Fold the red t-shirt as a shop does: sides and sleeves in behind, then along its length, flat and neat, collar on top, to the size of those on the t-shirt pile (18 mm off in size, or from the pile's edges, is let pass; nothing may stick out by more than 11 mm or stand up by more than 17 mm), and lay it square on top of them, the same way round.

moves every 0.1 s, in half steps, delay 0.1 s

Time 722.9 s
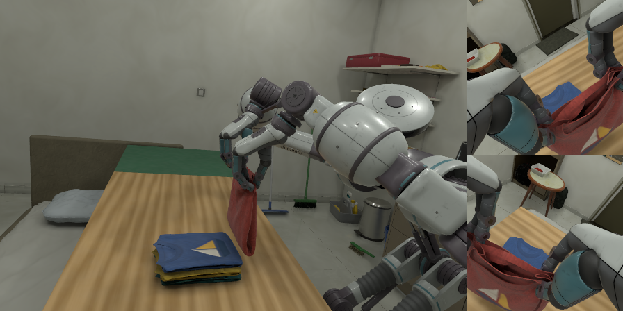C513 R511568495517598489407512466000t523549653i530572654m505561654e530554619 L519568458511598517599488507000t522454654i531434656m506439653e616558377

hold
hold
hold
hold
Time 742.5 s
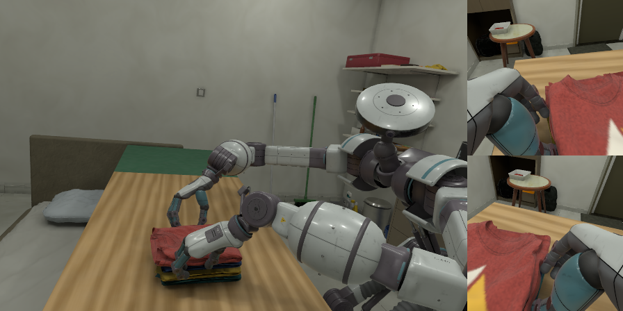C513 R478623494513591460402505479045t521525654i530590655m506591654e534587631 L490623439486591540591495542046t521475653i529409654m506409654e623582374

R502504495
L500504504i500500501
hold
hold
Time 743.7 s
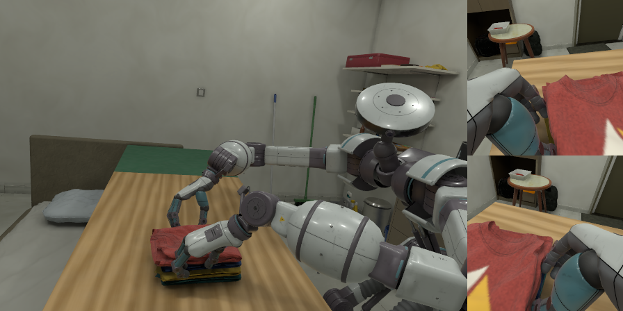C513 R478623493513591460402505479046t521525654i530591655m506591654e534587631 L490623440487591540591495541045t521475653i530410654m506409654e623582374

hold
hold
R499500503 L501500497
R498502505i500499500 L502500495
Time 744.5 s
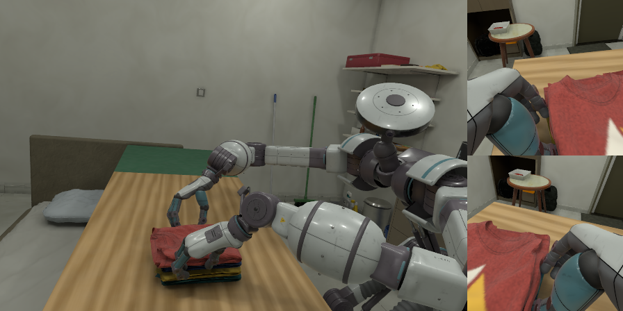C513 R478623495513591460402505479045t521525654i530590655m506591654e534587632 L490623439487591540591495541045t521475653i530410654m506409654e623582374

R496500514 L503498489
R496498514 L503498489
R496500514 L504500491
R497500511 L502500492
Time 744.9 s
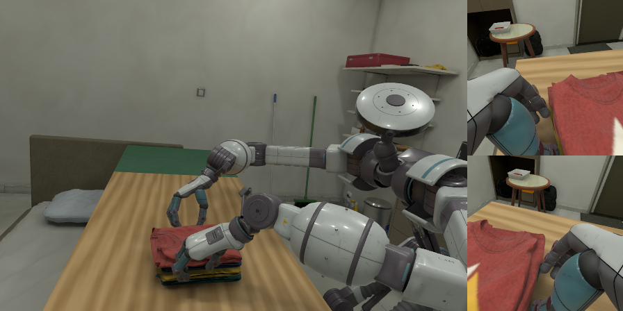C513 R477623497513591460402505479046t521525654i530591655m506591654e535587634 L491623437487591540591495541045t521475653i530410654m506409654e625582373

R497500511 L502500492
R497500511 L502500492
R496500509 L502500492
R498500508
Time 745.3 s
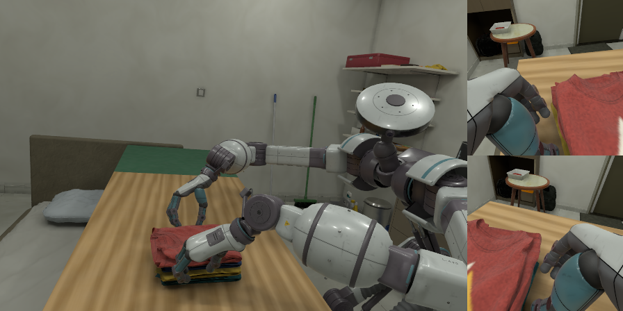C513 R476623500513591460402505479046t521525654i530591655m506591654e536587635 L491623435487591540591495541045t521475653i530410654m506409654e626582372

L501500497
hold
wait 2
R499492498502500499500t500497500i500503500m500503500 L499494498499500498500t500504500i500496500m500496500
R496486498502500496500t500493500i500507500m500506500 L497488499498502497500t500507500i500492500m500492500
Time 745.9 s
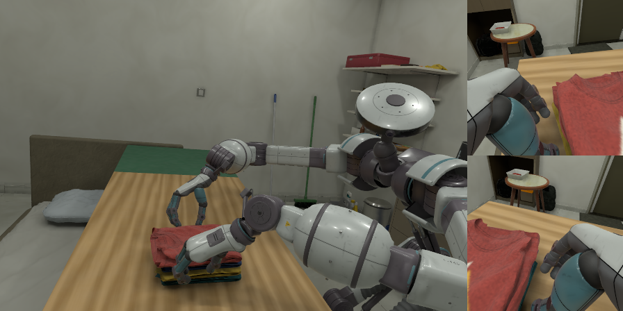C513 R476623500513591460402505479046t521525654i530591655m506591654e536587636 L491623434487591540591495541045t521475653i530410654m506409654e627582372

R496480498502502496500t500490500i500509500m500509500e492480491 L495482498500502496500t500510500i500490500m500490500
R495480498502502496500t500489500i500510500m500510500 L495482498500502496500t500511500i500489500m500490500
R494478497504502495500t500489500i500511500m500511500 L495480498499504494500t500511500i500489500m500490500
R493478495506500494500t500489500i500511500m500511500 L493478499499504494500t500511500i500489500m500489500
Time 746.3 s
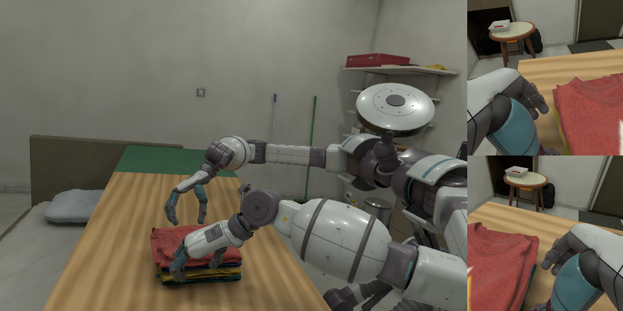C513 R475620500515591461402507480065t521515654i530601655m506601655e535584635 L491620434490591540591493540066t521485653i530398654m506398654e625580373

R491478492506502494500t500489500i500511500m500511500 L491478500499504494500t500511500i500490500m500489500e479478507
R489478493506502494500t500489500i500510500m500511500 L489478497499504494500t500511500i500490500m500489500e477478508
R486476492507502496500t500489500i500510500m500510500 L487476498498504492500t500511500i500490500m500489500e478486510
R485476490507500496500t500492500i500508500m500508500 L487476501498504492500t500508500i500493500e473488513
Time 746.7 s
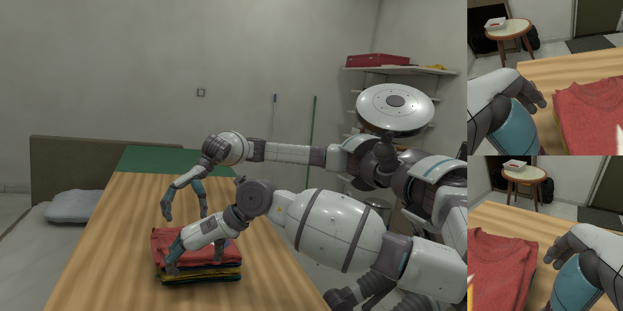C513 R474615499518592465402512482094t521501654i530615655m506616655e533581630 L489616434495592539592489538095t521499653i530384654m506384654e621577374

R481478488506498494500 L483478503498504492500
R477480488506496494500 L480482502495506491500i500499500
R472480484507496496500 L472476504495506491500
R470480480509496495500 L471478505495504491500
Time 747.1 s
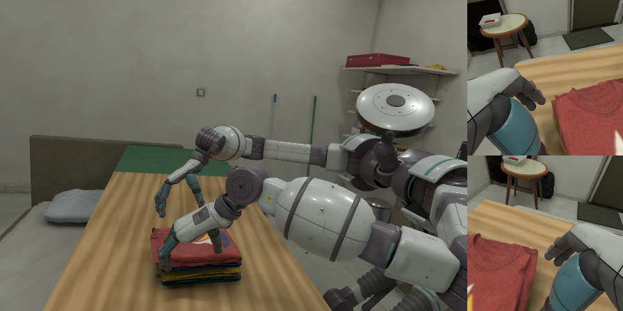C513 R470610497522592469403517481110t521493654i530624655m506623655e530577624 L486611434502592538592484535110t521507653i530377654m506377654e615574377

R469480478509496495500 L466478505495504491500
R468482477509494495500e486472451 L466480505495506491500
R468484477507496496500e487476450 L465482506495506491500
R472486475507496496500e488480447 L468486509495504491500
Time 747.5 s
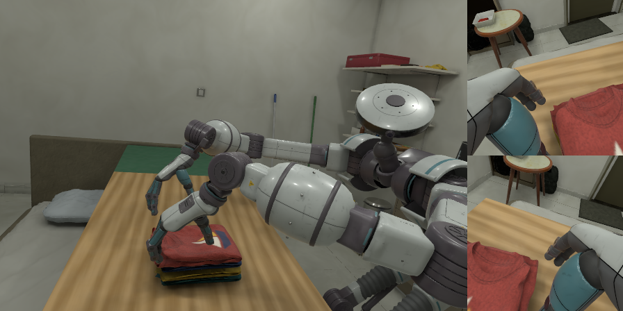C513 R464607493527593475405522479110t521493654i530624655m506623655e527573614 L480607435509593535592479532110t521507653i530377654m506377654e605571383

R478490473507496496500 L471488510495504491500
R483496475509496495500 L475496509495504491500
R489500472509494495500 L476504511495506491500
R492508470509494495500 L481510515495506491500
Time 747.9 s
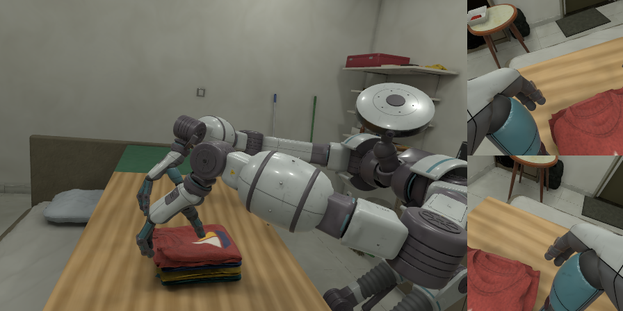C513 R460604488531593481406526477110t521493654i530624655m506623655e525570603 L474604436517593532592473530110t521507653i530377654m506377654e597568389

R494516469509494495500 L483516519495506491500
R494520473509496495500 L486518520495504491500
R497522479507496496500 L489522518496504493500
R498522485506496499500 L493522516496504493500
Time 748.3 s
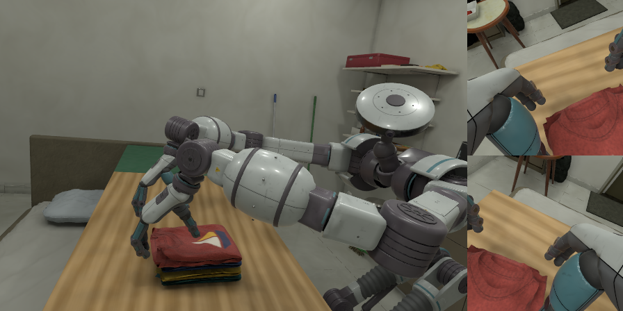C513 R458607482536593488409532475110t521493654i530624655m506623655e524569592 L471607440524593528591468527110t521507653i530377654m506377654e590568395

R501524493504496500500 L500524512
R502524496 L503522510e500502500
R506526499502500499500 L507526505
R509526500 L507524505
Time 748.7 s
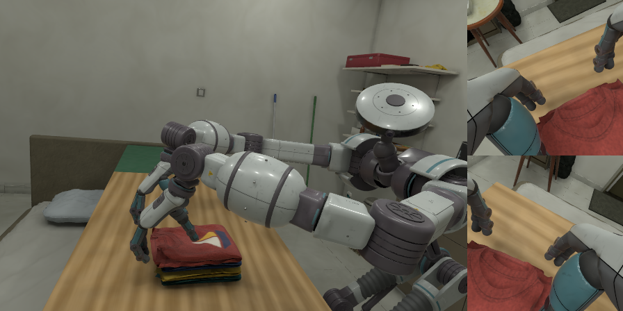C513 R458612480537593492410534474110t521493654i530624655m506623655e524570589 L471612442528592526590466526110t521507653i530377654m506377654e587569397

R509526500 L509526504
R507522501e500506509 L508522502
R506514499 L505512502
hold
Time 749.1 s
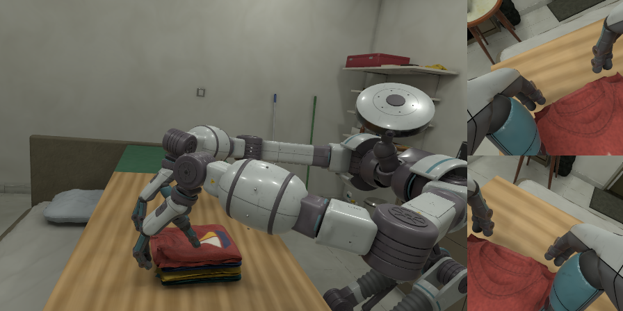C513 R460617480537593493410534474110t521493654i530624655m506623655e524573590 L472617443528592526590466526110t521507653i530377654m506377654e589571396

hold
L500500500
hold
R501500502
R504500502 L503500501
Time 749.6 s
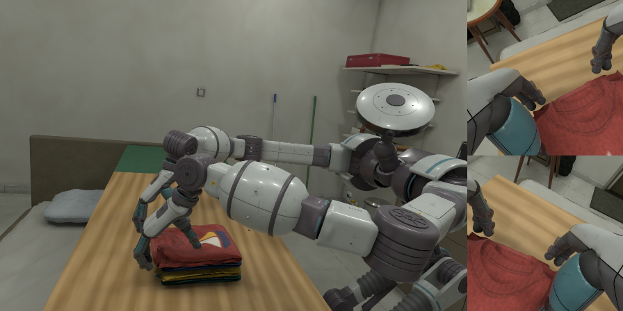C513 R461618480537593493410534474110t521493654i530624655m506623655e524573590 L472617443528592526590466526110t521507653i530377654m506377654e589571396

R504500502 L504500500
R504500502 L504500500
R506500503 L505500502
R507500505
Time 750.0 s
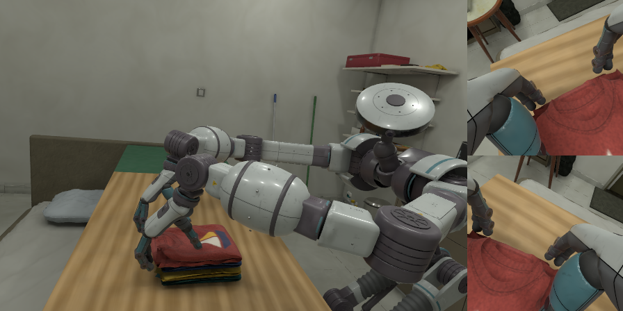C513 R461618481537593493410534474110t521493654i530624655m506623655e524573591 L473617443527592526590466526110t521507653i530377654m506377654e590571395

R507500505 L505500502
R506500503 L505500502
R508500502 L506500503
R508500502 L505500502
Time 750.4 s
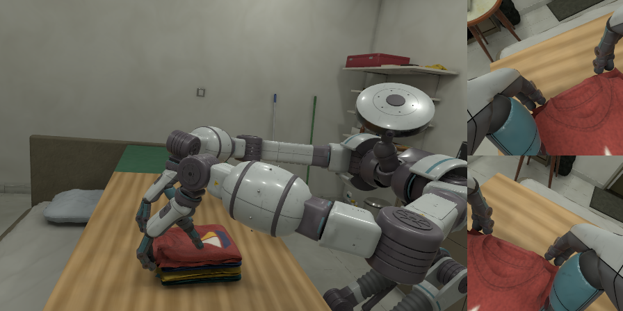C513 R463618482537593493410534474110t521493654i530624655m506623655e524573592 L474617444527593526590466526110t521507653i530377654m506377654e590571395

R508500502 L505500502
R508500502 L505500502
R508498502 L505500502
R508498502 L507500501
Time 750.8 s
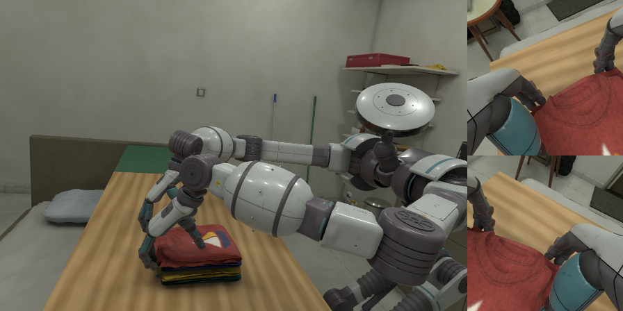C513 R465618482537593493410534474110t521493654i530624655m506623655e524573594 L475617444527593526590466526110t521507653i530377654m506377654e591571394

R508498502 L505500502
R505500502 L505500502
R504500502
R503500501 L503500501
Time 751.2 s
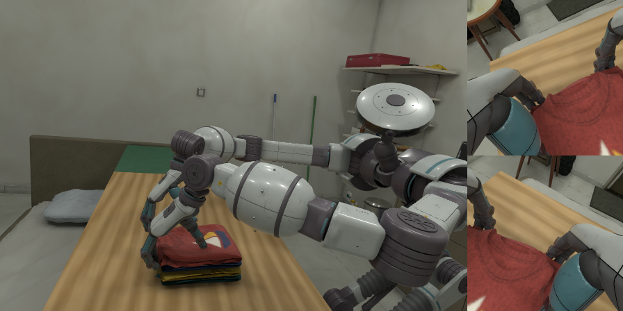C513 R466617482537593493410534474110t521493654i530624655m506623655e524573595 L477617444527593526590466526110t521507653i530377654m506377654e592572393

hold
hold
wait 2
R492500498499500498500i500499500m500499500 L492500498501502497500t500499500i500503501m500502500
R482500496500498496500t501503500i500495500m500495500 L485500495502504495500t500495500i500507500m500506500
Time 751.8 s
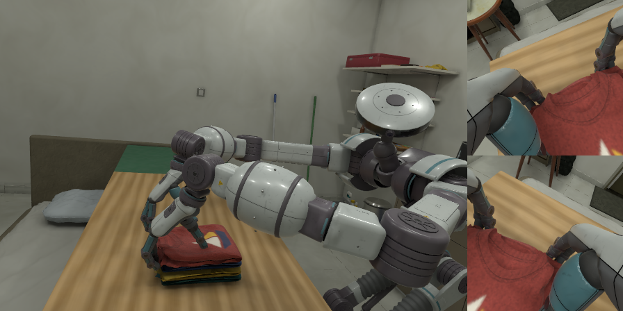C513 R466617482537593493410534474110t521493654i530624655m506623655e524573595 L477617444528592526590466526110t521507653i530376654m506377654e592572393

R477502497501496493500t501507500i500492500m500492500 L480502493501504493500t500492500i500510500m500509500
R479502496502496492500t500509500i500491500m500490500 L480502493501504493500t500490500i500510500m500510500
R481500495502498492500t500509500i500490500m500490500 L483500494502504492500t500490500i500509500m500510500
R482498496502498492500t500509500i500490500m500489500 L484498493502502492500t500490500i500510500m500510500
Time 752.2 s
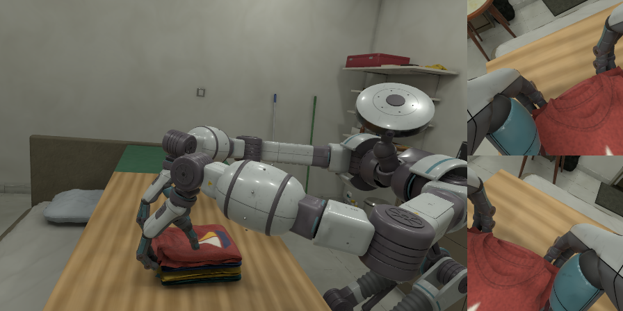C513 R462618482542590494412539473091t521501654i530613655m506613655e524574591 L473618443533591526589461523089t521497654i530388655m506388654e588571397

R482502496502496492500t500509500i500490500m500490500 L485502495504504491500t500490500i500505500m500505500
R483506498503494489500t500508500i500496500m500495500 L485504495504504491500t500497500i500505500m500505500
R483510498502494487500t500506500i500496500m500496500 L485510495505504488500t500498500i500504500m500504500
R485512497501496486500t500504500i500495500m500497500 L487510494505504485500t500498500i500503500e469492534
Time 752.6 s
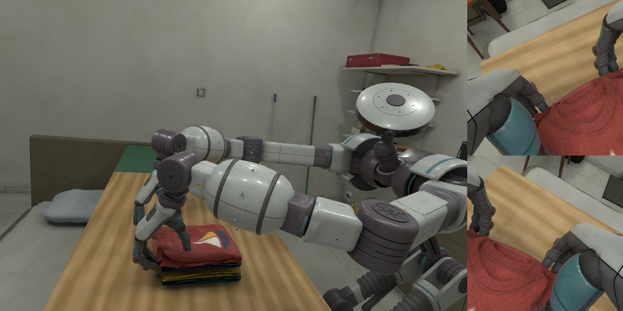C513 R459618481549587497416546470071t521512654i530603655m506603655e524573583 L471618442540587528587454519072t521488654i530397655m506396654e583571402

R485512497504496486500t500497500i500499500m500499500e503492452 L487510494505506485500m500502500
R486510496502496487500t500500499i500500499 L490510494505504488500t500498500i500502500
R489504497503496489500t500504499i500496499m500498499 L491510496503504489500t501490499i500508499m500504499
R493510499501496490500t501517499i500488499m500494499 L494508497503504489500t501482498i500513499m500507499
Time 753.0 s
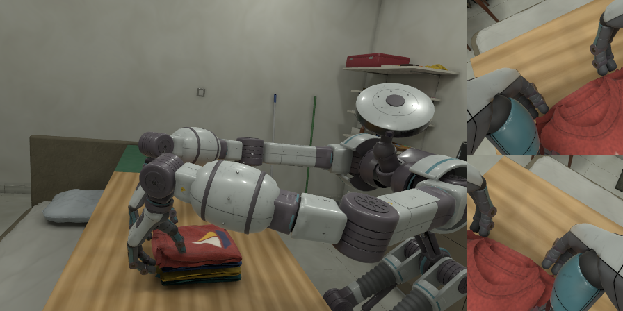C513 R456620481557582499422554469067t522513653i530601654m506601655e524572574 L469620441549582531583445514066t521486654i530400655m506399654e577570409

R493508499502496492500t500501500i500502501m500501500 L493506499502504492500t500502500i500497500m500499500
R496508500502498492500 L495506498502502492500i500492501
R500504500502498492500t499492500i500507500 L499504498502502492500m500496501
R504502500502498492500m500501500 L502502499503502494500
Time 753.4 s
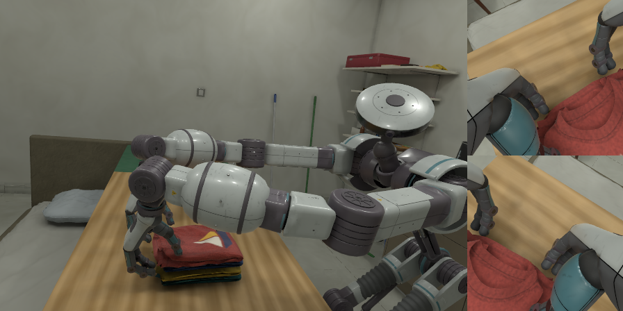C513 R456621481563578502427560468063t521517653i530600655m506601654e525572566 L468621440555578531579440511064t521484653i530399655m506399654e572571415

R506502503502498495500 L504500500502504495500t500501500
R508500502502498495500 L504502500502502495500i500501500
L503500501
R502500499 L501502502499500498500
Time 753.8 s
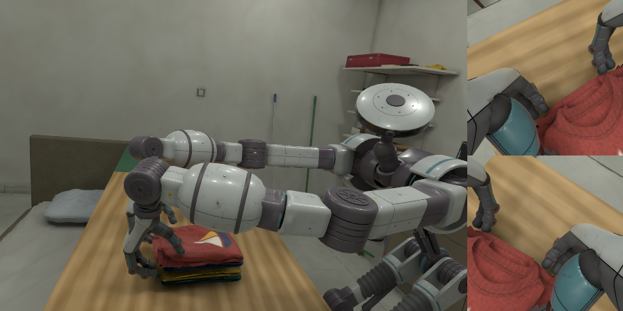C513 R457621481566575504430564468066t521515653i530601654m506602654e526572563 L469621440558575532577436509067t521486653i530398655m506399655e570571418

hold
hold
L503500501
Li500501499
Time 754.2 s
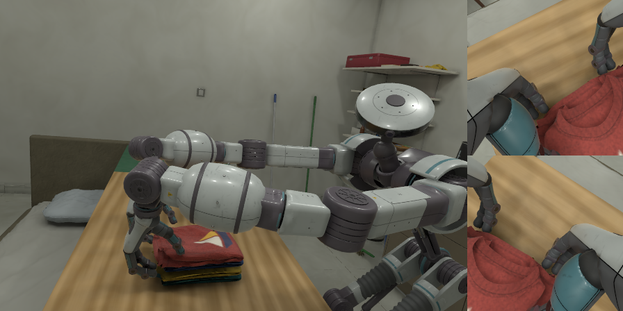C513 R457621481566575504430564468066t521515653i530601654m506602654e526572562 L469621440558575531577436509067t521486653i530398655m506399655e570571418

hold
hold
Li500501500
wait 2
Li500499501
L497500499
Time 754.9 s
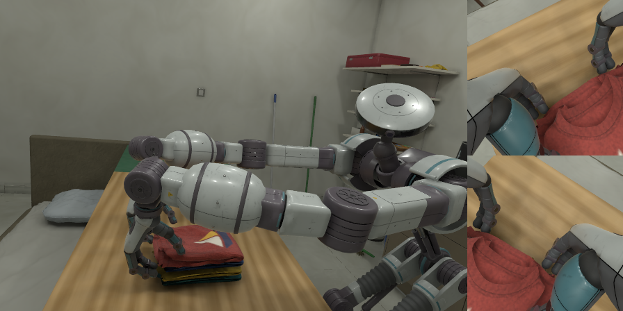C513 R457621481566575504430564468066t521515653i530601654m506602654e526572562 L469621440559575531576436509066t521486653i530400654m506399655e570571418

R497498499501500502500 L495498498499500503500
R495496498499500503500 L492496498i500499500
R493494499499500503500 L491492496498500505500
R493494499499500503500 L493490499498500505500
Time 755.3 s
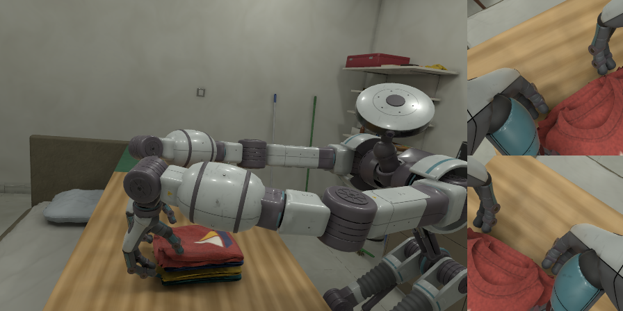C513 R456621481565575504429563468066t521515653i530601654m506602654e526572562 L468621440558576531577437510066t521486653i530399655m506399655e570571419

R496494500500500504500 L497486499499500507500
R497492499498498505500 L503484501499500507500
R498490501 L503482501498500508500
R500488500498500504500 L504482502498500508500
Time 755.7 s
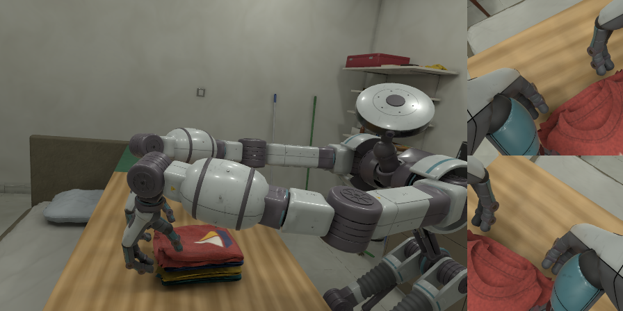C513 R455619481563577504428561467066t521515653i530601654m506602654e526571563 L467618440554579530580441510067t521486653i530399655m506399655e572570416

R501488502498500505500 L505480504498500508500
R501486502498500505500 L505478504496500509500
R501484502498500504500 L505476504497500511500
R501482502498500504500 L506476506497500511500
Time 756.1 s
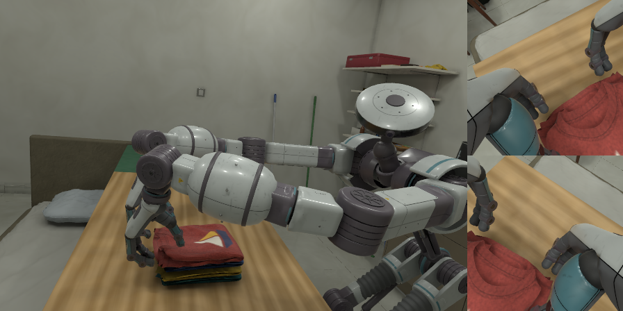C513 R455617481561579503426558466066t521515653i530601654m506602654e525571566 L468614440549583528584447512067t521486653i530399655m506399655e575568412

R502484503498498505500 L508478507499502510500
R502482503497498506500 L510480510496502509500
R503482505497500506500 L512482514496502509500e521490476
R500482504 L516482516496502509500e518486476
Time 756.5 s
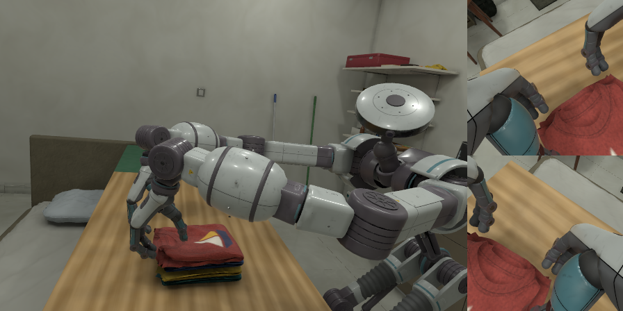C513 R455613482557582502424554464066t521515653i530601654m506602654e524570570 L469610442543587525588454512067t521486653i530399655m506399655e579567407

R502484503498500504500e498490517 L517482518496502509500
R502486503498500504500 L520488514496502509500
R501482506496500505500 L520492514497504506500
R503486505498500504500 L522498515497504506500
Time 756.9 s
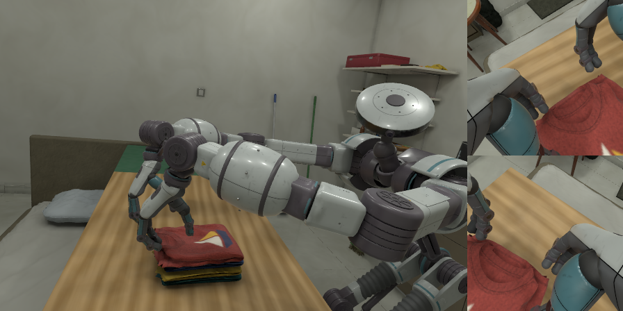C513 R456610483555584500422551464066t521515653i530601654m506602654e524568574 L472606445537590521591460512067t521486653i530399655m506399655e583565402

R501486506498502504500 L522504515496504505500
R500486504498502504500 L522506515494504506500
R501486506498500504500 L519510512495504503500
R503486505498500504500 L514510508495504503500
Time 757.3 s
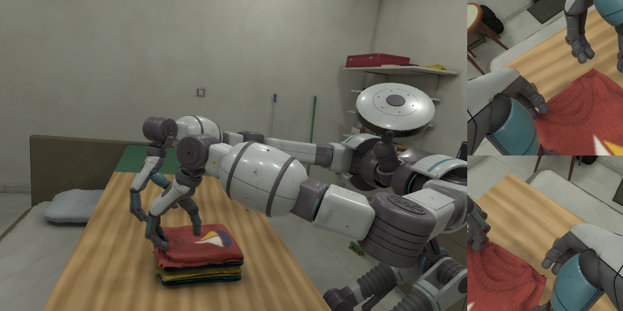C513 R456607484552585498420548463066t521515653i530601654m506602654e524567579 L477607448534593517593464511067t521486653i530399655m506399655e587565398

R501488506 L506514503
R501490506498502504500 L503518501
R502490503 L500522500
R500492504 L500522500
